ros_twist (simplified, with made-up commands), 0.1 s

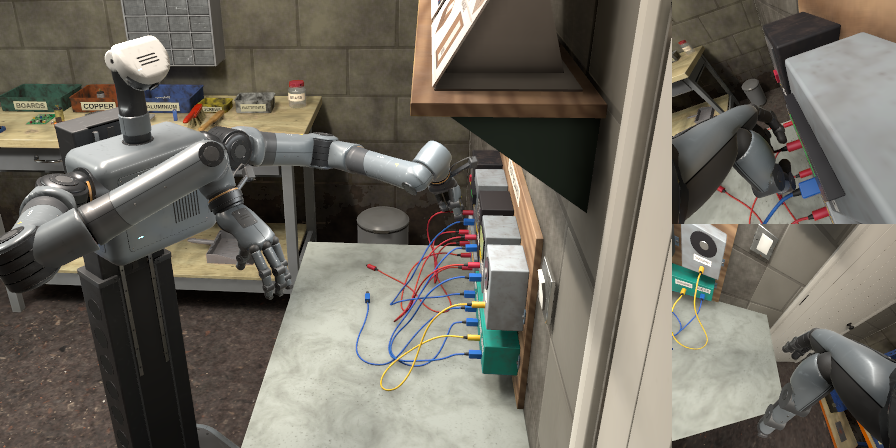R 502 -50 340, 0 0 -100, 100 0 0, 96, tips 17 -13 122, 29 106 123, 6 107 125, -18 107 121. L 476 643 193, 35 12 -93, 65 -75 15, 12, tips 16 -27 108, 26 -66 109, 6 -44 73, -13 -40 66. Base. Camera 1386 -758 1002, -62 64 -45, 73 69 -3

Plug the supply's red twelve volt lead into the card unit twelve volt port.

right_twist: {linear: {x: 0.001, y: 0.010, z: 0.001}, angular: {x: 0.00, y: 0.00, z: 0.00}}
right_gripper: {position: 0.096}
right_thumb: {thumb_x: 0.000, thumb_y: 0.000, thumb_z: 0.000}
right_index: {index_x: 0.000, index_y: 0.000, index_z: 0.000}
right_middle: {middle_x: 0.000, middle_y: 0.000, middle_z: 0.000}
right_ring: {ring_x: 0.000, ring_y: 0.000, ring_z: 0.000}
left_twist: {linear: {x: -0.015, y: 0.003, z: 0.000}, angular: {x: -0.02, y: 0.02, z: 0.02}}
left_gripper: {position: 0.014}
left_thumb: {thumb_x: 0.000, thumb_y: 0.000, thumb_z: 0.000}
left_index: {index_x: -0.002, index_y: 0.016, index_z: 0.001}
left_middle: {middle_x: 0.000, middle_y: 0.000, middle_z: 0.000}
left_ring: {ring_x: 0.000, ring_y: 0.000, ring_z: 0.000}
cmd_vel: {linear: {x: 0.000, y: 0.000}, angular: {z: 0.00}}
